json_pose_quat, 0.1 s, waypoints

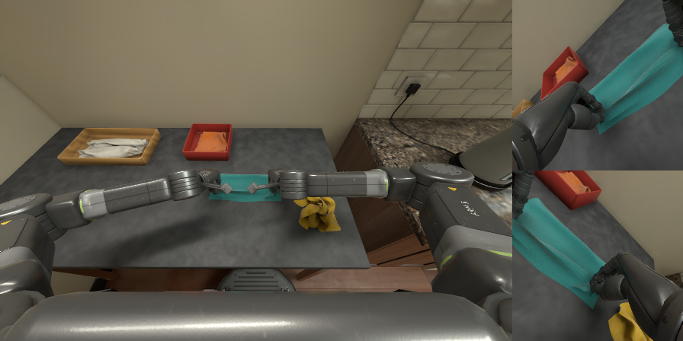R 402 -64 31, 0 0 -100, 99 14 0, 0, tips 16 42 124, 22 51 126, 4 51 126, -13 47 122, -28 49 109. L 402 152 29, 0 0 -100, -99 14 0, 0, tips 16 -41 125, 22 -53 126, 2 -46 125, -13 -47 122, -27 -49 109. Base. Head 0 53. Camera 68 1 593, 60 0 -80, 0 -100 0
{"right": {"position": [0.402, -0.064, 0.031], "rotation": [0.000, 0.657, 0.754, 0.000], "gripper": 0.000, "thumb": [0.016, 0.042, 0.124], "index": [0.022, 0.051, 0.126], "middle": [0.004, 0.051, 0.126], "ring": [-0.013, 0.047, 0.122], "little": [-0.028, 0.049, 0.109]}, "left": {"position": [0.402, 0.152, 0.029], "rotation": [0.002, 0.656, -0.755, 0.001], "gripper": 0.000, "thumb": [0.016, -0.041, 0.125], "index": [0.022, -0.053, 0.126], "middle": [0.002, -0.046, 0.125], "ring": [-0.013, -0.047, 0.122], "little": [-0.027, -0.049, 0.109]}, "base": [0.000, 0.000, 0.000], "head": [0.000, 0.918]}

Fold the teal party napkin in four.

{"right": {"position": [0.402, -0.064, 0.025], "rotation": [-0.003, 0.655, 0.756, -0.002], "thumb": [0.020, 0.077, 0.105], "index": [0.019, 0.030, 0.116], "middle": [0.005, 0.042, 0.120], "ring": [-0.013, 0.048, 0.121], "little": [-0.028, 0.050, 0.109]}, "left": {"position": [0.402, 0.152, 0.024], "rotation": [0.003, 0.656, -0.755, -0.001], "thumb": [0.019, -0.076, 0.105], "index": [0.019, -0.031, 0.116], "middle": [0.005, -0.038, 0.120], "little": [-0.028, -0.050, 0.109]}}
